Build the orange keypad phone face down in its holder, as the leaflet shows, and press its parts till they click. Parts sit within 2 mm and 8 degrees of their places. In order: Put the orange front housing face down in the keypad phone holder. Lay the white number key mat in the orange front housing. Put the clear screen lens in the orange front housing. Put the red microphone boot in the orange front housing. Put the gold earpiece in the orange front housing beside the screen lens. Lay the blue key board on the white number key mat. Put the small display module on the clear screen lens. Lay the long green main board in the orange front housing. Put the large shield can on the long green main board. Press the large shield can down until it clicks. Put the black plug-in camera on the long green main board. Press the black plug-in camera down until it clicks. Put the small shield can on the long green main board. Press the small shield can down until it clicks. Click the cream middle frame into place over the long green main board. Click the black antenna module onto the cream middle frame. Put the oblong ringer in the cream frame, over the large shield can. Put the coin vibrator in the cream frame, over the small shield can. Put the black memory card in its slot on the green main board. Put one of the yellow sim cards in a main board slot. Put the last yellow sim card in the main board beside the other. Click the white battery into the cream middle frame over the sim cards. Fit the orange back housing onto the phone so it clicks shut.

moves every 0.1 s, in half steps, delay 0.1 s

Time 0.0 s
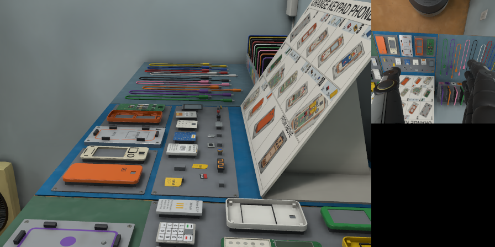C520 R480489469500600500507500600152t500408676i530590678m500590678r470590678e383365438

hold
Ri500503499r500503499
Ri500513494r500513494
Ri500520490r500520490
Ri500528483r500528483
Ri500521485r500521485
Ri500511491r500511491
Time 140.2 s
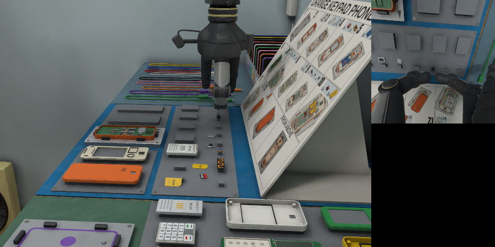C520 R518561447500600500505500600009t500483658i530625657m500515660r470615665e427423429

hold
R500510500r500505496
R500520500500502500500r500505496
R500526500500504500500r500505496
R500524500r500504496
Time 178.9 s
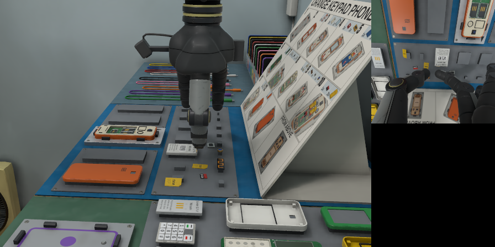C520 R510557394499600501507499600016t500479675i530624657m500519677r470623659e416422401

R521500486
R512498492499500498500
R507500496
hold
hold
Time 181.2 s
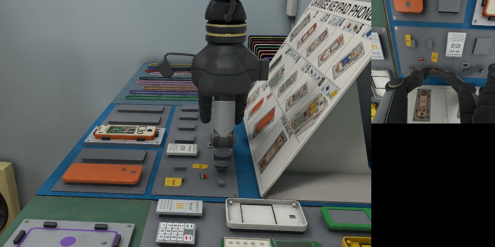C520 R515563390500600500507500600018t500479676i530625657m500520678r470624657e419429400

Rt500505500m500496500
Rt500504500m500496500
Rt500501499i500499501m500498499r500499501
Ri500497503r500497503
Ri500495504r500495504
Ri500495504
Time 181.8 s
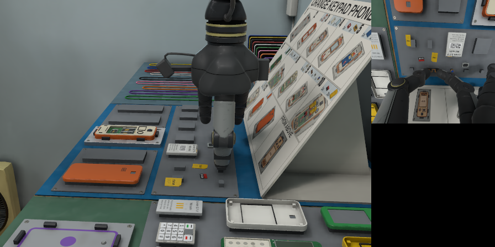C520 R515563390500600500507500600013t500482676i530623658m500518678r470623658e419429400

hold
Rr500499501
hold
R500496500
R500492500
R500484500
R497478503i500499501r500499501
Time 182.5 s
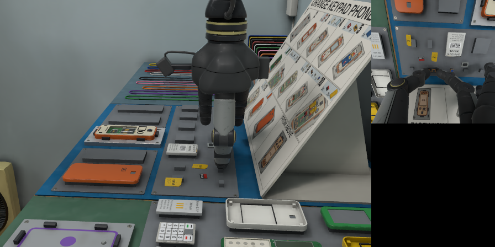C520 R515561390500600500507500600013t500482676i530619661m500518678r470619662e418428400

R479476514
R455478527
R432484539500498500500
R420492549r500501499
R413498553
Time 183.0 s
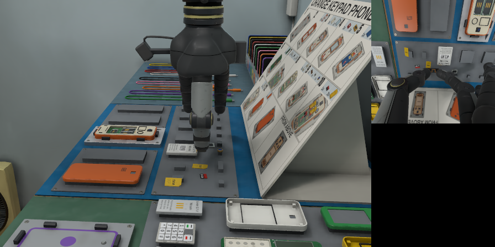C520 R505557396501600500507500600013t500482676i530618662m500518678r470618663e414418401

R413500555
R413500553r500499500
R413500555
R413500553
R413500553
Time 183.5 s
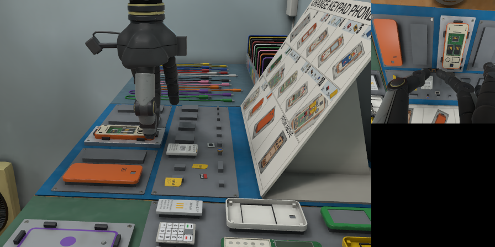C520 R482557410501600500506500600013t500482676i530618662m500518678r470617663e407401406

R415500552
R417500552
R431500542
R450502530
R474508518
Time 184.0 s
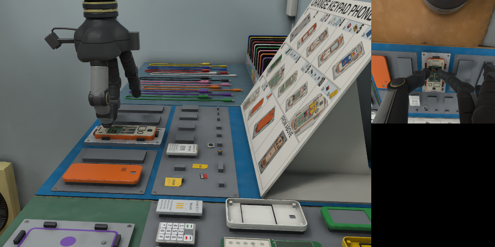C520 R462557422501600500507500600013t500482676i530618662m500518678r470617662e402389414

R489512507
R496510501
R499506498
R500502500
hold
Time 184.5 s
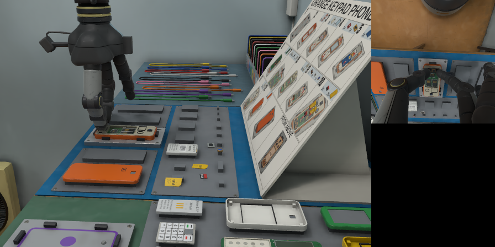C520 R460559424500600500507500600013t500482676i530618662m500518678r470617662e402389415

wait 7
R500502500
R500508500
R500514500
R500516500500498500500
R500516500
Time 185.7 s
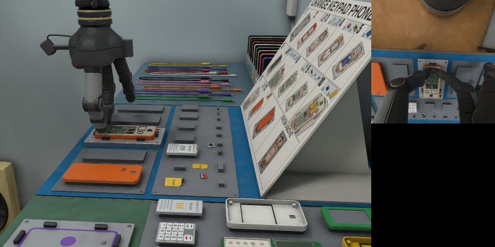C520 R460561424500600500506500600013t500482675i530618662m500518678r470617662e403390415

R500516500
hold
R500516500
R500518500
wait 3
R500514500r500501500
R500510500t500498501i500503498m500499501r500503498
R500504500t500496501i500505496m500501501r500506496
R500496500t500495501i500505495m500502501r500506495
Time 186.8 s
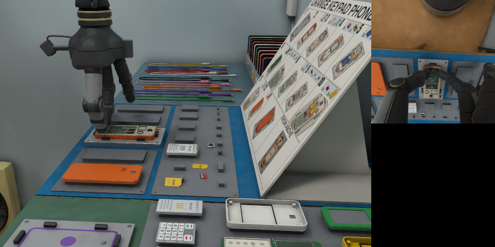C520 R460561424500600500506500600013t500482675i530619662m500519677r470619662e403390415

R500488500t500495501i500503497
R498484501t500494501i500505496
R498484501t500498500i500505496
R500488500i500503497
hold
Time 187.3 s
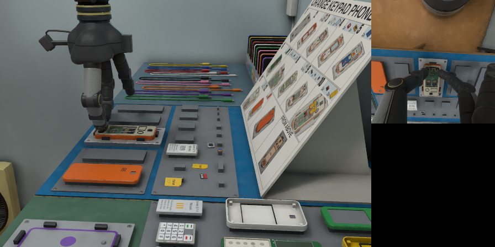C520 R459558424500600500506500600020t500477676i530624657m500520678r470625657e401388415

Ri500501499
Ri500503497
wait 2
Rt500497502m500504501
Rt500480506m500520505
Rt500460507m500545505
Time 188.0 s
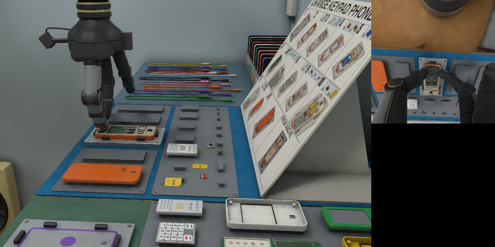C520 R460557424500600500506500600031t500472678i530622659m500526680r470625657e401388415

Rt500443501m500555500
Rt500448496m500550495
Rt500467494m500530494
Rt500482494
Rt500492496
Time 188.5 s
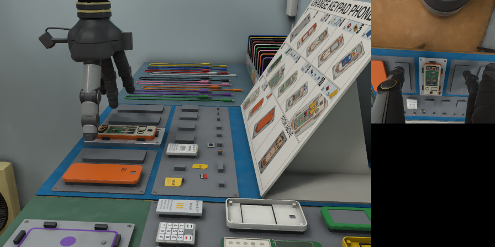C520 R460557424500600500506500600152t500412678i530622659m500589679r470625657e401388415

hold
R506498492
R519498478
R529498463498500501500t500499500
R537500455
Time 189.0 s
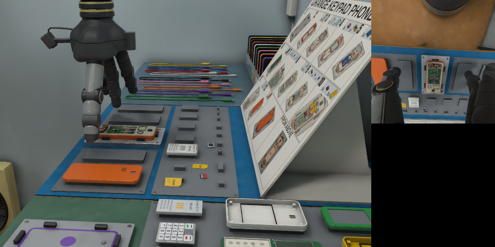C520 R462557421500600500506500600152t500408676i530622659m500590678r470625657e401389414

R543498451498500499500
R542498449498498499500
R542498449496498499500
R541498447
R544500449
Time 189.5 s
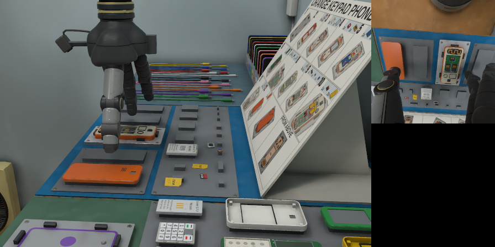C520 R474557407500600498505502600152t500407676i530622659m500590678r470625657e403395407

R544498449498500501500
R542498449496498501500
R542498449496498499500
R542498449
R542498449498500499500
